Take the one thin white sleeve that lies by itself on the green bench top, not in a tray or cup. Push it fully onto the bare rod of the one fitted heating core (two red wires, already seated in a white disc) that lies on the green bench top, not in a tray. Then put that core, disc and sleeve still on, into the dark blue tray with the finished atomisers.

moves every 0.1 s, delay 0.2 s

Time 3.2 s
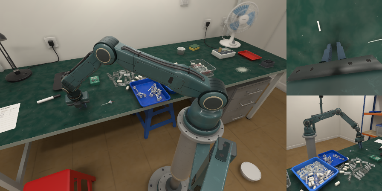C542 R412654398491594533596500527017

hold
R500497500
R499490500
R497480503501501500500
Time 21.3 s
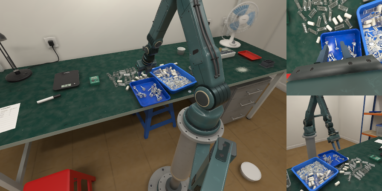C542 R500625443479589540589500545038

hold
hold
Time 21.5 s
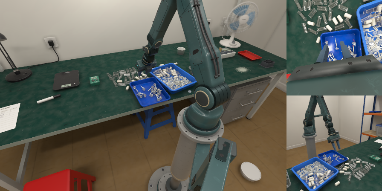C542 R500625443480589540589500545038

hold
hold
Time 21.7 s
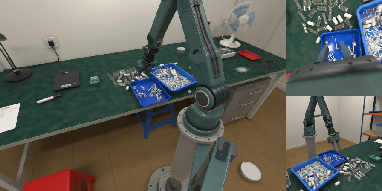C542 R500625443480589540589500545038

done
